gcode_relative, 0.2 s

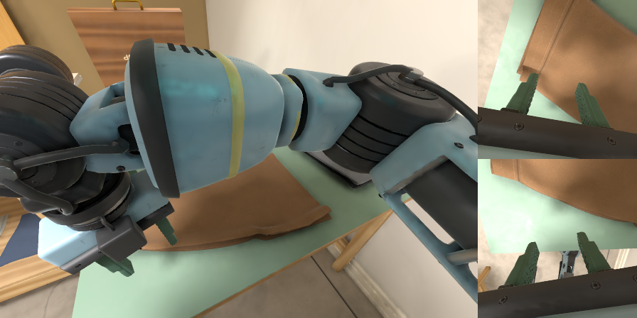R 383 101 109, 4 -8 -100, 50 -86 9, 56. L 510 180 111, 4 -7 -100, 50 -86 8, 54. Base. Head -9 39. Camera 238 -11 385, 77 -12 -63, -15 -99 0

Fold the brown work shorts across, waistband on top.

M100 (base) 3.7 20.1 -1.4
